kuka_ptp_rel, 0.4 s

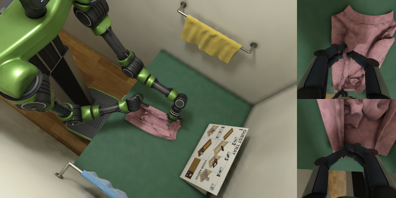R joints -36 1 96 33 -74 123, 398 78 828, 0 0 -100, 0 -100 0, 0, tips 0 -5 142, 12 5 144, -12 5 144. L joints -8 31 56 40 -82 94, 644 73 838, 0 0 -100, 0 -100 0, 0, tips 0 6 141, 12 -8 144, -12 -7 144. Torso joints 678. Base. Camera 537 -327 2170, -6 34 -94, 91 40 9

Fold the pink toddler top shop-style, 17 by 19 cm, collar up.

R: PTP_REL {A1 0.44, A2 -0.34, A3 0.20, A4 0.18, A5 -0.12, A6 -0.46}
R: SET_thumb({thumb_x 0.0, thumb_y -2.7, thumb_z 2.0})
R: SET_index({index_x 0.0, index_y 1.8, index_z 0.9})
R: SET_middle({middle_x 0.0, middle_y 2.5, middle_z 1.6})
L: PTP_REL {A1 -0.53, A2 0.30, A3 -0.90, A4 0.03, A5 0.80, A6 0.02}
L: GRIP(0.1)
L: SET_thumb({thumb_x 0.0, thumb_y 2.2, thumb_z 1.5})
L: SET_index({index_x 0.0, index_y -2.4, index_z 1.6})
L: SET_middle({middle_x 0.0, middle_y -2.0, middle_z 1.7})
